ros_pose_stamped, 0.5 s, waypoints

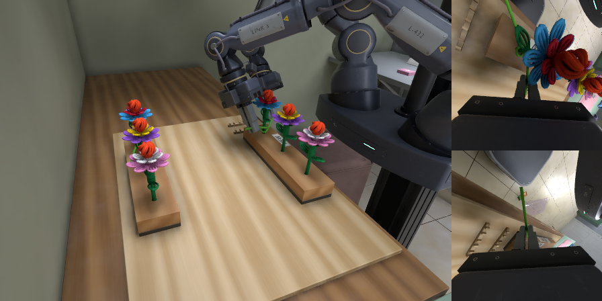R 335 -193 62, -7 62 -78, -69 54 49, 5. L 462 -76 92, -26 42 -87, -37 79 49, 5. Base. Camera 780 517 432, -32 -79 -53, -93 36 2
right_pose: {position: {x: 0.3349, y: -0.1933, z: 0.0624}, orientation: {x: -0.361, y: 0.872, z: 0.318, w: 0.093}}
right_gripper: {position: 0.0048}
left_pose: {position: {x: 0.4618, y: -0.0761, z: 0.0919}, orientation: {x: 0.216, y: -0.942, z: -0.242, w: 0.085}}
left_gripper: {position: 0.0047}
base: {forward: 0.0000, left: 0.0000, turn_left: 0.000}

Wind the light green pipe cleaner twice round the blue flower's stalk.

right_pose: {position: {x: 0.3360, y: -0.1931, z: 0.0631}, orientation: {x: -0.361, y: 0.872, z: 0.318, w: 0.093}}
right_gripper: {position: 0.0002}
left_pose: {position: {x: 0.4715, y: -0.0735, z: 0.0939}, orientation: {x: 0.218, y: -0.941, z: -0.245, w: 0.082}}
left_gripper: {position: 0.0157}
base: {forward: 0.0004, left: 0.0000, turn_left: 0.000}
